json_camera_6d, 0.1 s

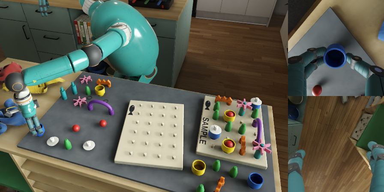R -654 -575 1618, 2 76 64, 14 64 -76, 126, tips 0 -75 146, 12 74 147, -12 74 147. L -453 132 1019, 3 77 63, -46 -55 70, 37, tips 0 27 144, 12 -27 146, -12 -28 146. Base. Camera 1661, -2 -76 -65
{"right": {"position": [-0.654, -0.575, 1.618], "rotation": [0.990, -0.104, 0.095, 0.139, 0.636, -0.759], "gripper": 0.126, "thumb": [0.000, -0.075, 0.146], "index": [0.012, 0.074, 0.147], "middle": [-0.012, 0.074, 0.147]}, "left": {"position": [-0.453, 0.132, 1.019], "rotation": [-0.887, 0.314, -0.338, -0.460, -0.549, 0.698], "gripper": 0.037, "thumb": [0.000, 0.027, 0.144], "index": [0.012, -0.027, 0.146], "middle": [-0.012, -0.028, 0.146]}, "base": [0.000, 0.000, 0.000]}

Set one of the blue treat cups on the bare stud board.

{"right": {"position": [-0.654, -0.576, 1.618], "rotation": [0.990, -0.103, 0.095, 0.139, 0.636, -0.759], "gripper": 0.126, "thumb": [0.000, -0.075, 0.146], "index": [0.012, 0.074, 0.147], "middle": [-0.012, 0.074, 0.147]}, "left": {"position": [-0.440, 0.117, 1.004], "rotation": [-0.903, 0.294, -0.314, -0.429, -0.559, 0.709], "gripper": 0.023, "thumb": [0.000, -0.001, 0.133], "index": [0.012, -0.004, 0.139], "middle": [-0.012, -0.004, 0.138]}, "base": [0.000, 0.000, 0.000]}
